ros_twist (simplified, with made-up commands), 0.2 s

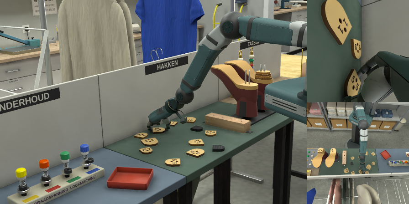R 681 332 814, 51 -23 -83, 41 91 0, 34, tips 15 12 124, 15 79 125, 7 44 69. Base. Camera -924 1005 1440, 89 -36 -28, -39 -92 -4

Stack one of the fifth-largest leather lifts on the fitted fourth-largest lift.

twist: {linear: {x: 0.000, y: 0.000, z: 0.046}, angular: {x: 0.06, y: 0.14, z: -0.13}}
gripper: {position: 0.039}
thumb: {thumb_x: -0.001, thumb_y: -0.023, thumb_z: 0.000}
index: {index_x: -0.001, index_y: 0.023, index_z: 0.000}
middle: {middle_x: 0.000, middle_y: 0.000, middle_z: 0.000}
cmd_vel: {linear: {x: 0.000, y: 0.000}, angular: {z: 0.00}}
